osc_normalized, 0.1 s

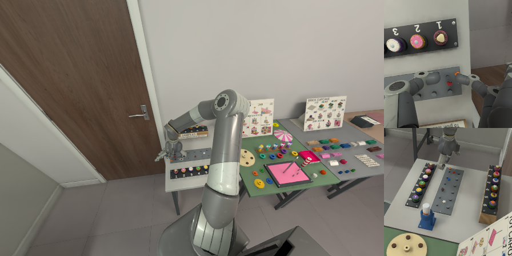R 539 -80 55, -4 8 -100, 58 82 4, 30, tips 0 -28 158, 30 124 157, 0 25 161, -30 115 165. Camera 11 111 825, 64 -41 -66, -54 -84 0

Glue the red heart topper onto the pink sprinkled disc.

[0.033, -0.016, -0.001, -0.009, -0.013, 0.107, 0.61, 0.000, 0.000, 0.000, 0.000, 0.000, 0.000, 0.000, 0.000, 0.000, 0.000, 0.000, 0.000]
